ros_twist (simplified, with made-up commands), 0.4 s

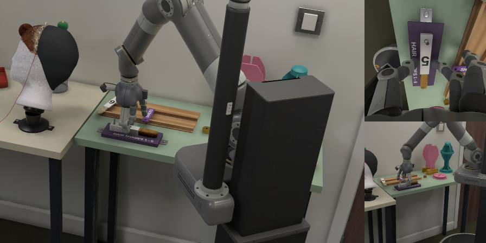R 551 165 48, 5 -6 -100, 81 -59 8, 28, tips 0 -27 176, 30 96 176, 0 24 178, -30 96 176. Base. Camera -1078 771 1059, 78 -39 -49, -40 -91 9

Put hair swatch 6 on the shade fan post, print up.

twist: {linear: {x: 0.000, y: 0.000, z: 0.038}, angular: {x: 0.00, y: 0.00, z: 0.00}}
gripper: {position: 0.031}
thumb: {thumb_x: 0.000, thumb_y: 0.000, thumb_z: 0.000}
index: {index_x: 0.000, index_y: 0.056, index_z: -0.034}
middle: {middle_x: 0.000, middle_y: 0.003, middle_z: 0.000}
ring: {ring_x: 0.000, ring_y: 0.056, ring_z: -0.034}
cmd_vel: {linear: {x: 0.000, y: 0.000}, angular: {z: 0.000}}
